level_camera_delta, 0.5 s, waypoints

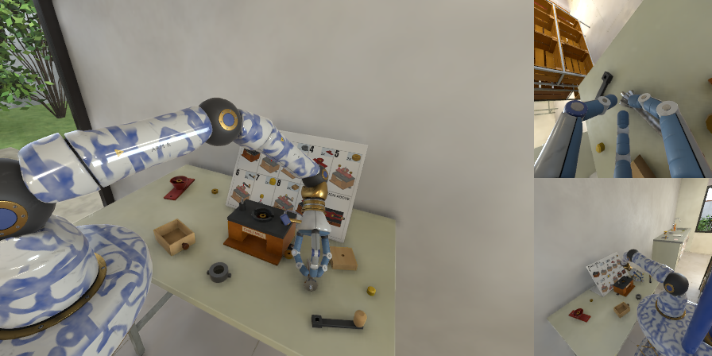R 129 483 423, -7 67 -74, 6 74 67, 19, tips 0 -18 147, 15 9 146, -15 9 146. Base. Camera 530, 2 47 88, 100 -3 0

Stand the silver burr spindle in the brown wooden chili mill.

R498502492522500498511t500496500i506503500m494503500 B500500500
